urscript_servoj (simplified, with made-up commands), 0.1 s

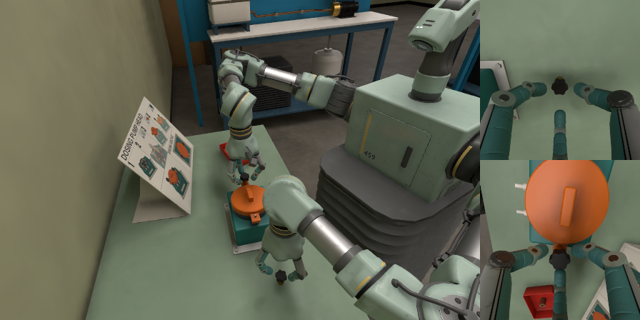R joints 112 51 -102 123 -109 106 -104, 405 -233 144, 0 0 -100, 77 -64 0, 37, tips 0 -27 146, 23 13 146, -23 14 146. L joints 84 19 -80 104 -136 122 143, 457 37 72, 0 0 -100, -20 98 0, 44, tips 0 30 147, 26 -15 147, -26 -15 147. Torso joints 297. Base. Camera 679 316 669, -35 -72 -60, -88 48 -7
right: servoj([1.9512, 0.8894, -1.7785, 2.1390, -1.9065, 1.8458, -1.8081])
right: rq_move(188)
right: set_thumb([0.000, -0.027, 0.146])
right: set_index([0.023, 0.013, 0.146])
right: set_middle([-0.023, 0.014, 0.146])
left: servoj([1.4703, 0.3335, -1.4037, 1.8124, -2.3738, 2.1354, 2.4954])
left: rq_move(176)
left: set_thumb([0.000, 0.030, 0.147])
left: set_index([0.026, -0.015, 0.147])
left: set_middle([-0.026, -0.015, 0.147])
set_torso([0.297])
set_base([0.000, 0.000, 0.0000])

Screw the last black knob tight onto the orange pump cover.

right: servoj([1.9546, 0.8899, -1.7821, 2.1379, -1.9044, 1.8438, -1.8473])
right: set_index([0.022, 0.013, 0.146])
set_base([0.000, 0.000, 0.0003])
